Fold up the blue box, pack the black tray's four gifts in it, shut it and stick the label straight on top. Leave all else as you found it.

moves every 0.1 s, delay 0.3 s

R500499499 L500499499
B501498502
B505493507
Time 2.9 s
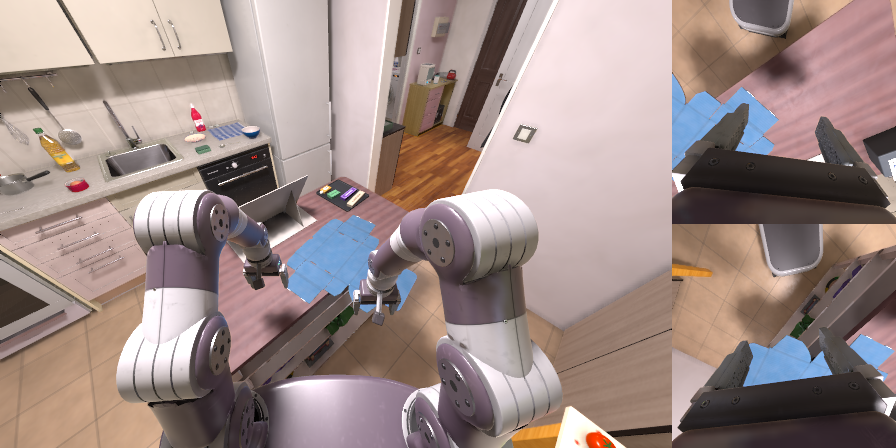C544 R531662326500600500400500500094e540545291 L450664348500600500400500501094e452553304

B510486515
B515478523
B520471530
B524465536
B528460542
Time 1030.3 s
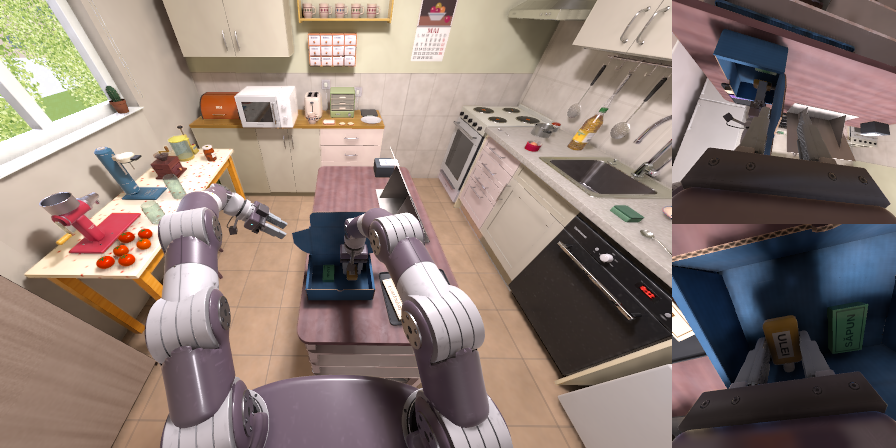C544 R520685375500600499400500501043e532582323 L459641388573568506492500600040e435577323

hold
hold
hold
R501497499
R501493499
R501488499
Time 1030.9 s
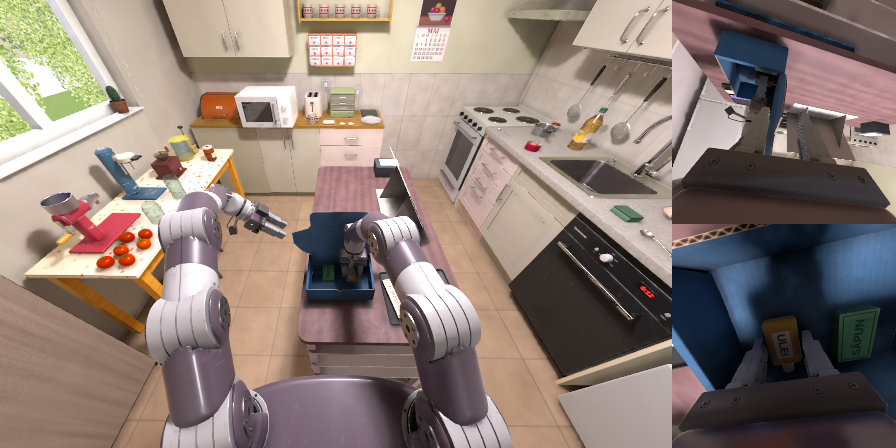C544 R519689376500600500400500501049e532585325 L459641388573568506492500600040e435577323

R501483499
R501473499
R501464499
R500460499
R503461497499500500497
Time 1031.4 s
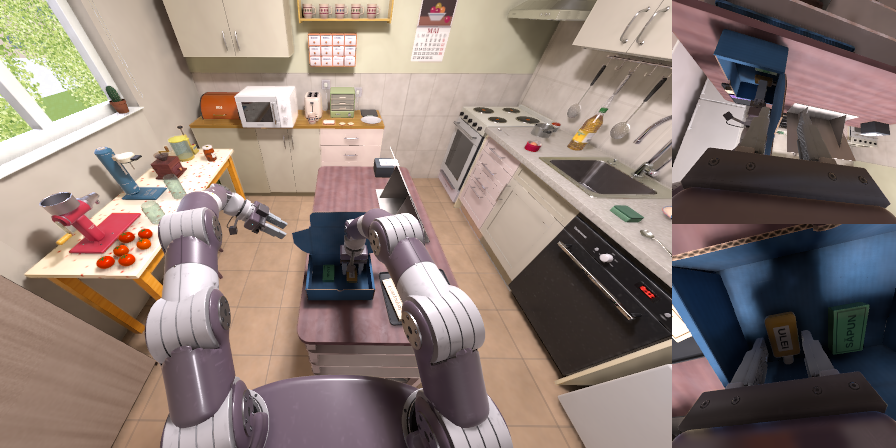C544 R520683375500600500400500501049e532582323 L459641388573568506492500600040e435577323

R517474491499497500496
R533487484500495500497
R541494480500494500500
R541495479500493500497
R540496478499493499500
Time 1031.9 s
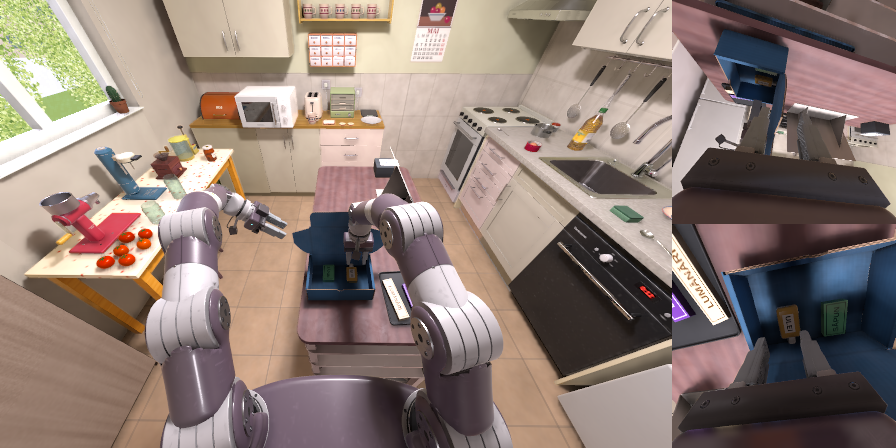C544 R524666373500600500400500498043e536570318 L459641388573568506492500600040e435577323

R539498477499494499497
R537502475500494499500
R535504474500494500500
R530505476500495500500
R523505481500496499500
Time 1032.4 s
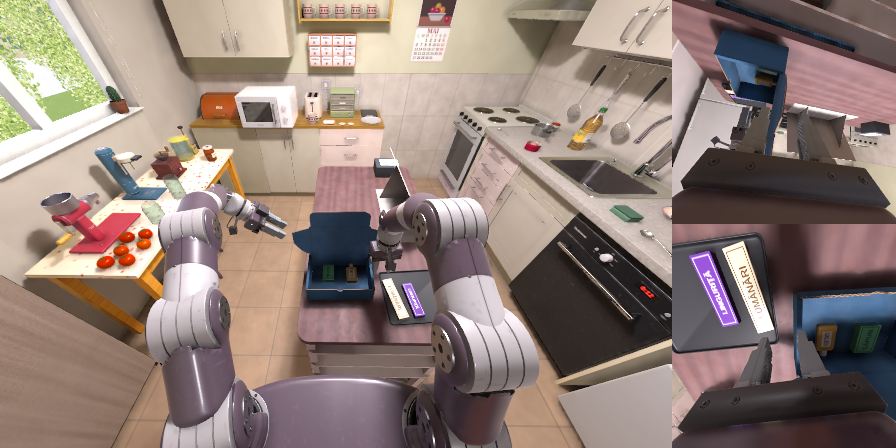C544 R545665362500600500401500486037e546561310 L459641388573568506492500600040e435577323

R513506489499497499500
R505507496499499499497
R501505499
hold
hold
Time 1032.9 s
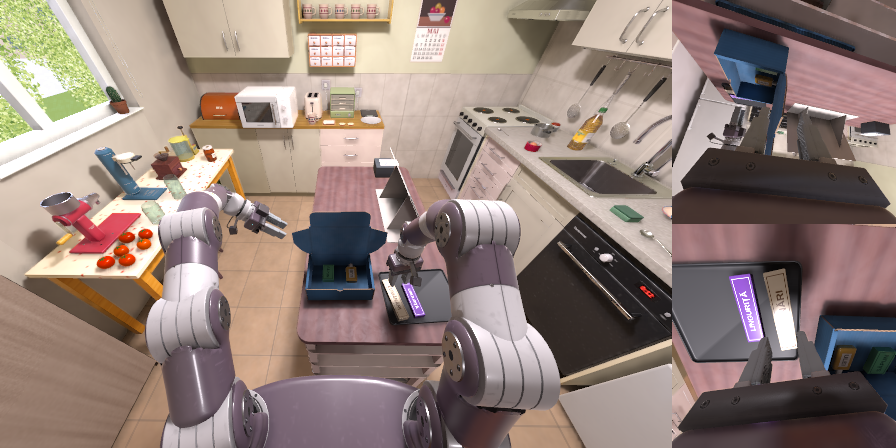C544 R556668353500600500402500479035e553558306 L459641389573568506492500600040e434577323

R500499498
hold
hold
hold
R501508497500500500505
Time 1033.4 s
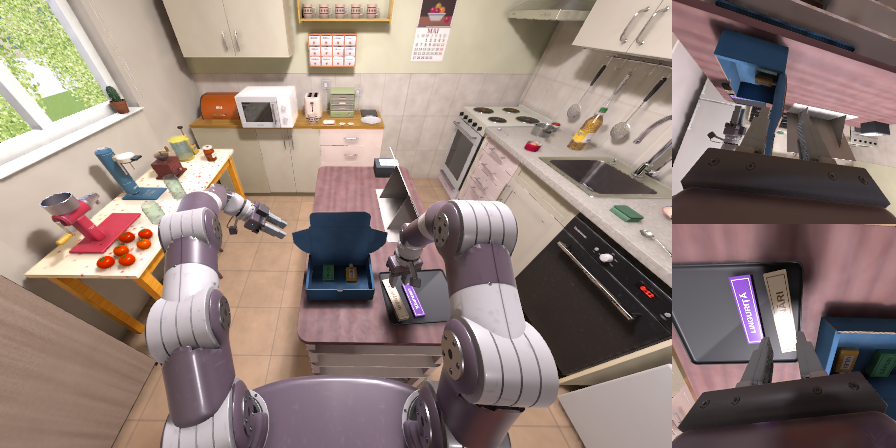C544 R556669353500600499402500479034e553559306 L459641388573568506492500600040e434577323

R501518494500500500512
R501527491
R501532490
R501526493
R501517496
R500512498
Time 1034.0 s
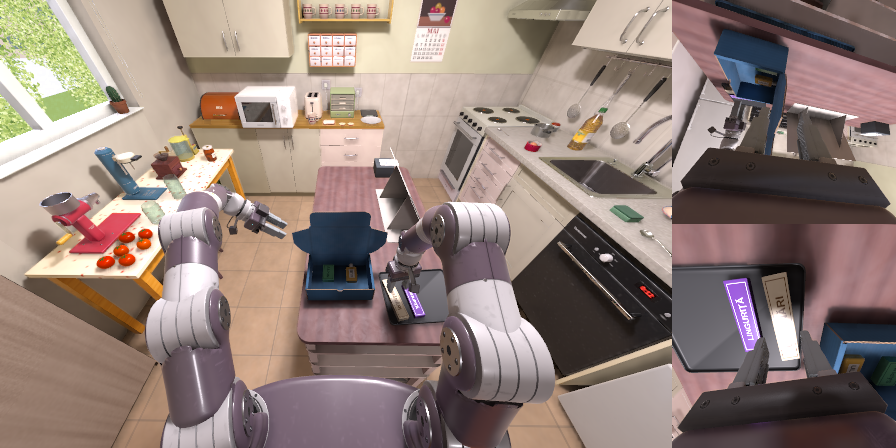C544 R557676351500600499402500479046e553563309 L459641388573568506492500600040e434577323

R500512499
R500510499
R501507499
R501504499
R500501499
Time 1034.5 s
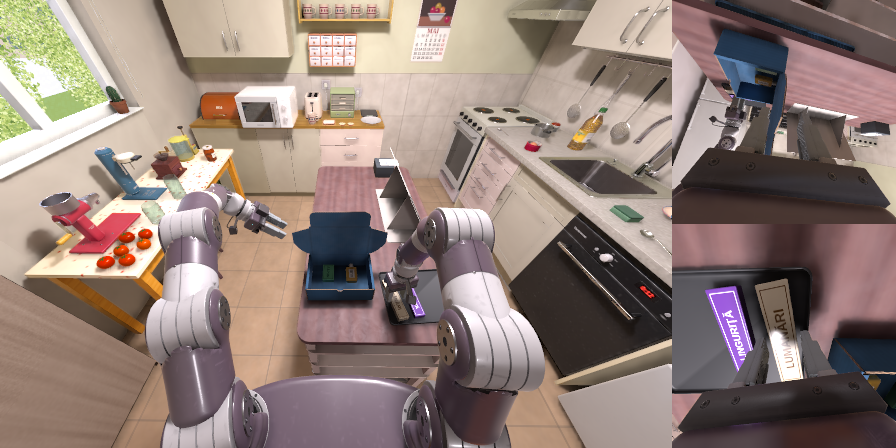C544 R557687349500600499402500479046e553569314 L459641388573568506492500600040e434577323

hold
R500499499501500500497
R500499499501500500496
R501499499500500500497
hold
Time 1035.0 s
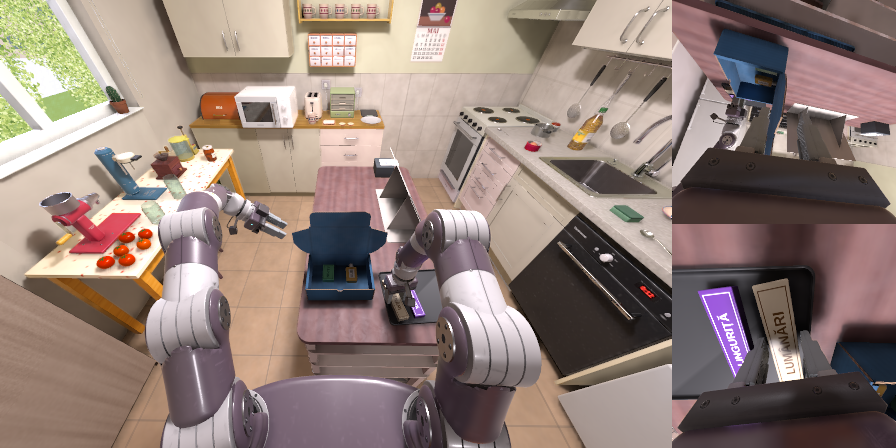C544 R557689349500600499402500479046e554571315 L459641388573568506492500600040e434577323

R500499499500500500497
hold
R500499499500500500497
hold
hold
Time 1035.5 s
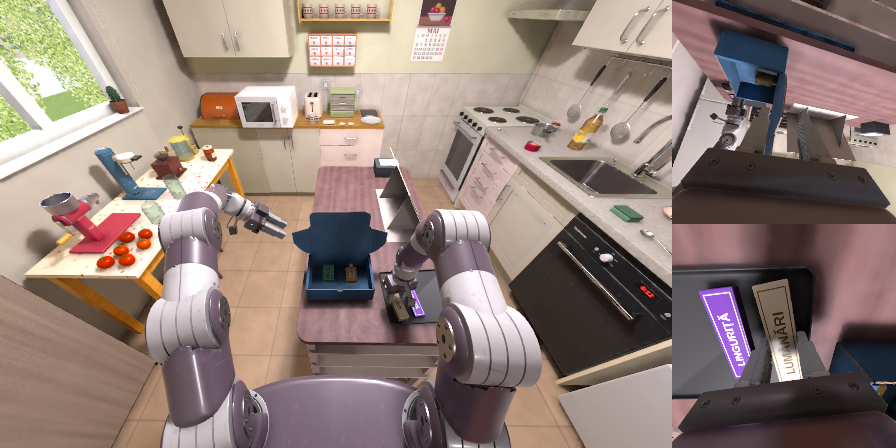C544 R557689349500600500402500479037e554571314 L459641388573568506492500600040e434577323

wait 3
R500487499
R500472499
R500458499
R499451500
R496459504500494501500
R492474508500488501500
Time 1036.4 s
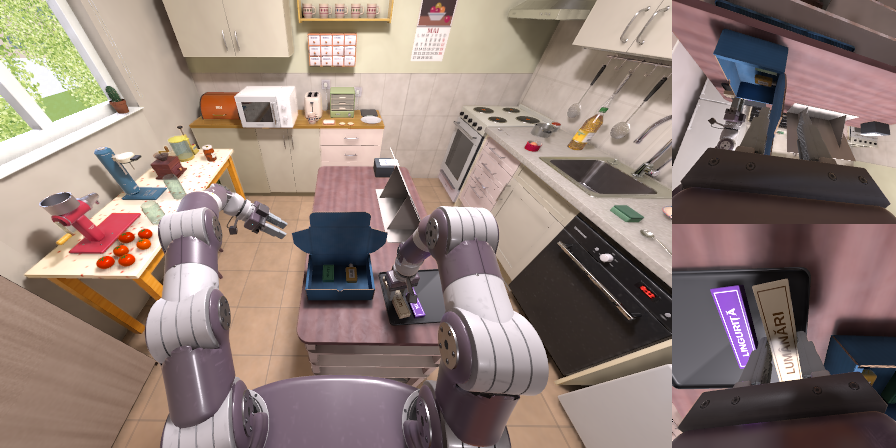C544 R557681349500600500402500479037e553567311 L459641388573568506492500600040e434577323

R489487512499484500500
R487493514500482500500
R486496514500481500500
R486496514500481500500
R485496513500480500500
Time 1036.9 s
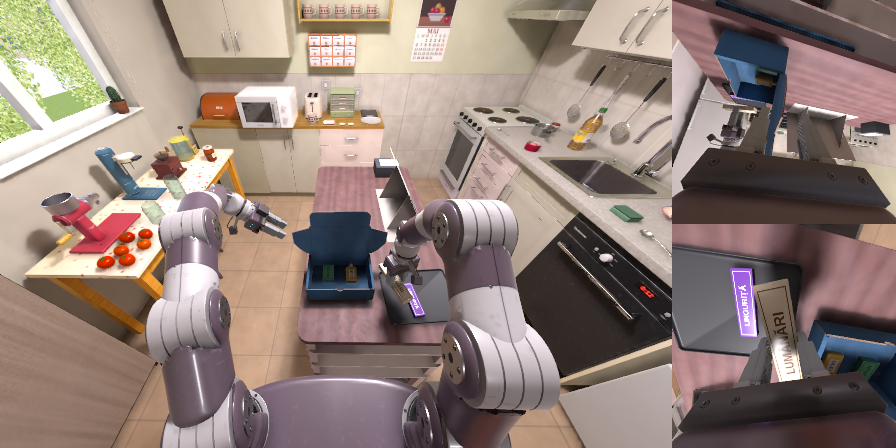C544 R553666354500600500408500461037e551558305 L459641389573568506492500600040e434577323

R484497512501480500500
R481498510501481500500
R479498508500481501500
R476499504500481501500
R473500502501481500500
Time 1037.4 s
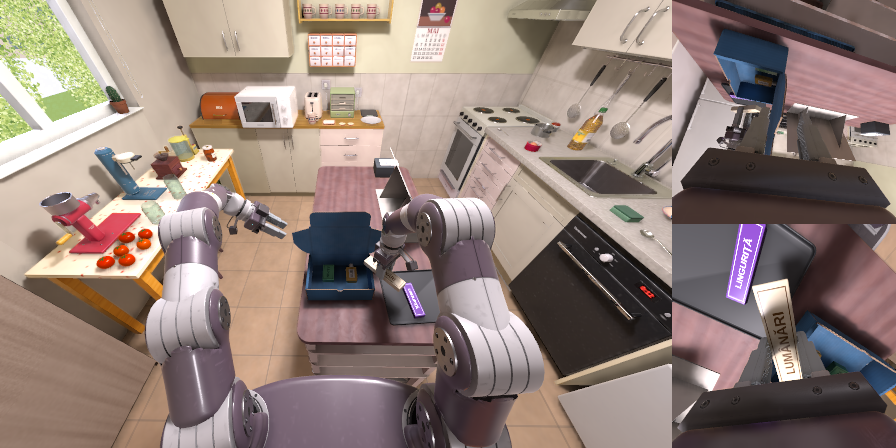C544 R545665361501600500428500431037e547560309 L459641388573568506492500600040e435577323

R470501499501481500500
R468501497500481501500
R468501497500481501500
R468502497500481500500
R468502496500481500500
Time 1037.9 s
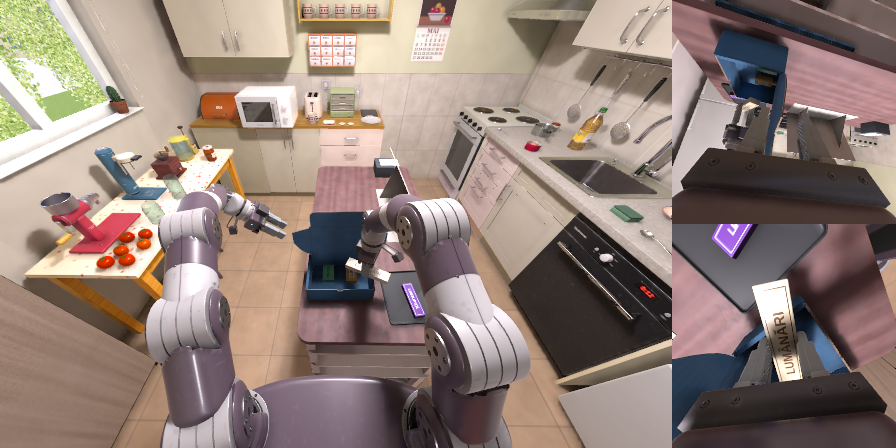C544 R530665363501600500457500410037e540562311 L459641388573568506492500600040e435577323

R469502496500482501500
R473502497500484501500
R480500498500488501500
R490499498500493501500
R497499499
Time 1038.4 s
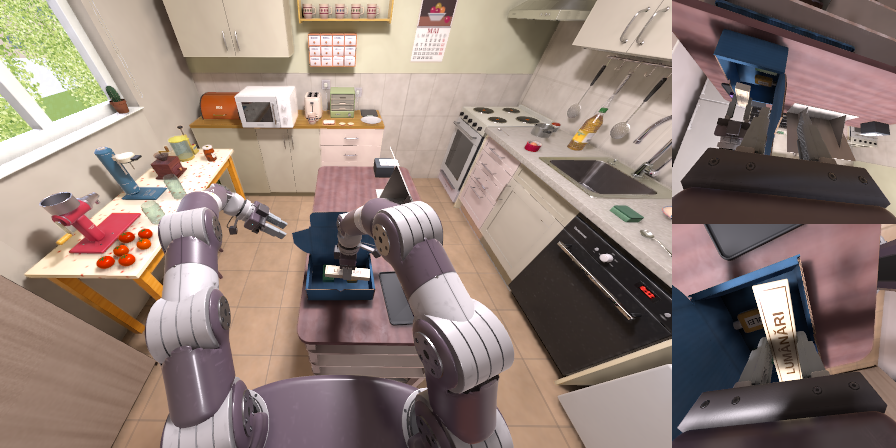C544 R513667362501600499490499400037e531565311 L459641388573568506492500600040e435577323

hold
hold
R500510497
R499522496
R500534497
R501540499
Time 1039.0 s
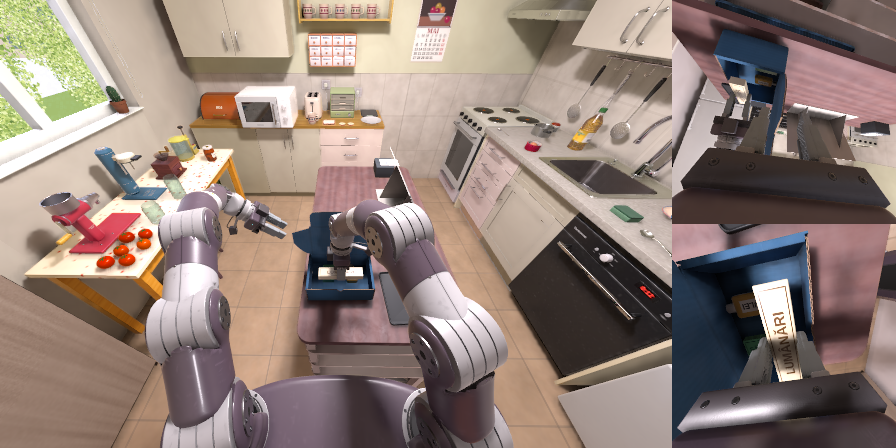C544 R508667362500600499499499400037e528566311 L459641388573568506492500600040e435577323

R501534499501500500500
R501524499
R501515498
R501510498500500500507
R501505499
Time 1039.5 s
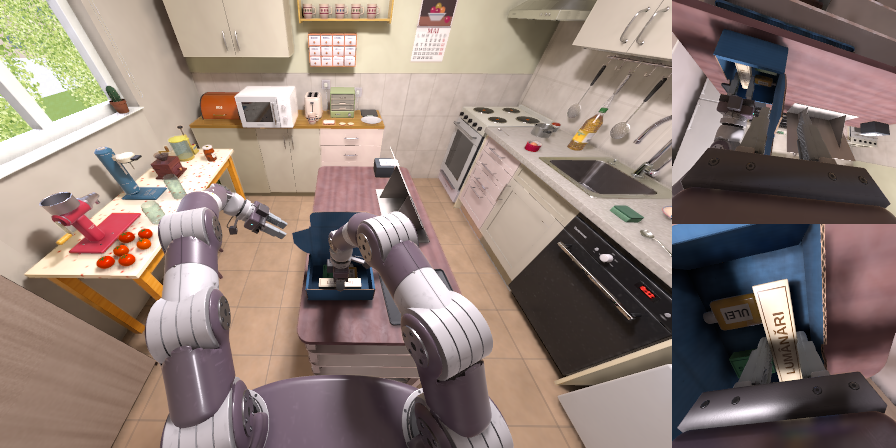C544 R508684361500600499499499400037e525576316 L459641388573568506492500600040e435577323

hold
hold
hold
R501497499
R501494499
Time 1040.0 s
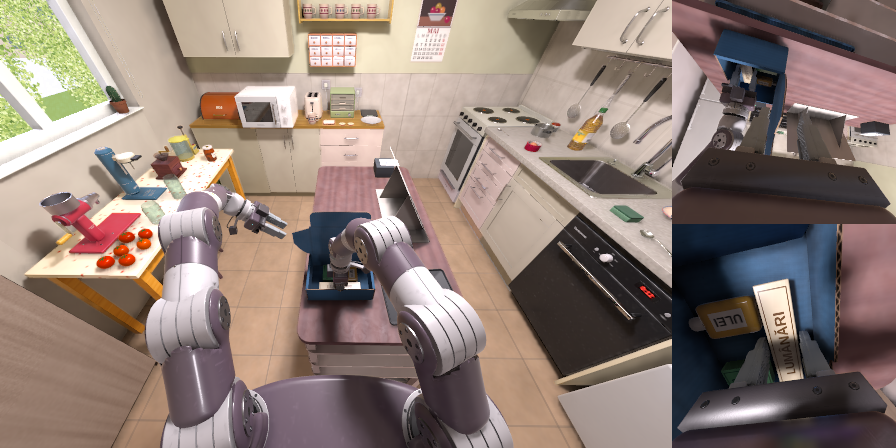C544 R508689361500600499499499400044e525579318 L459641388573568506492500600040e435577323

R501488499
R501482499
R501473499
R501465499
R501460498
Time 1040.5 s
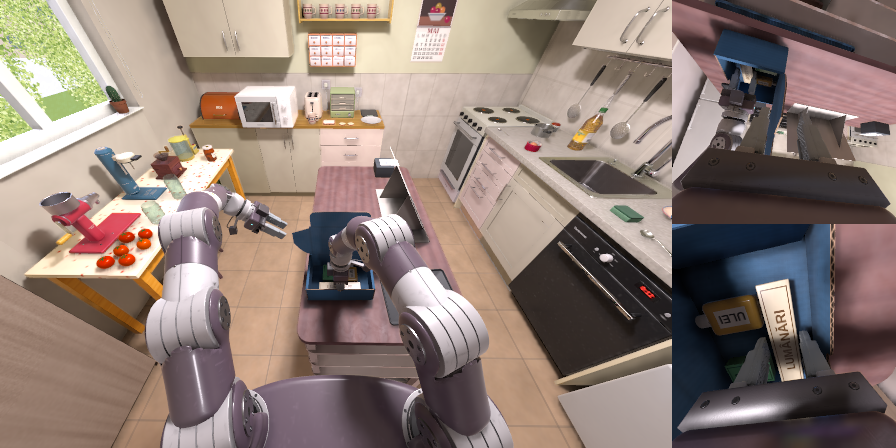C544 R508686361500600500499500400044e525578317 L459641388573568506492500600040e435577323

R503462498500501500497
R513474500500508500497
R524489501499514500500
R530497502499517500500
R531497502500518500497
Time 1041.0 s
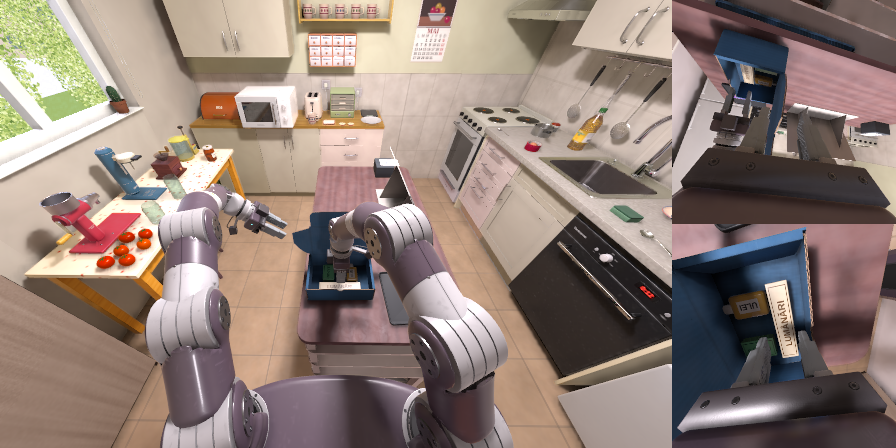C544 R509667362500600501498501400041e528566311 L459641388573568506492500600040e435577323

R531497501500518499500
R530497501500518499500
R530497501500518500500
R530497501500518500497
R530497501500518499496
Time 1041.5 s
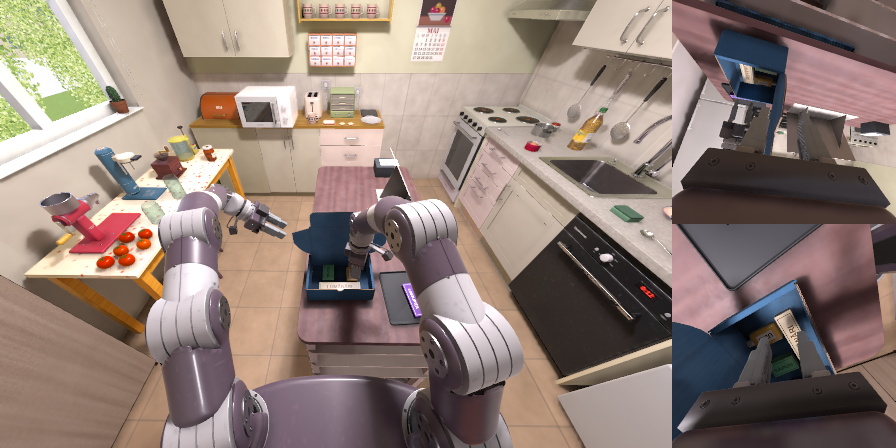C544 R524666363500600500466500406038e536563310 L459641388573568506492500600040e435577323

R530497499500518499500
R529498497500518500500
R529499495500518500500
R529500493500517499500
R528501492500517499500
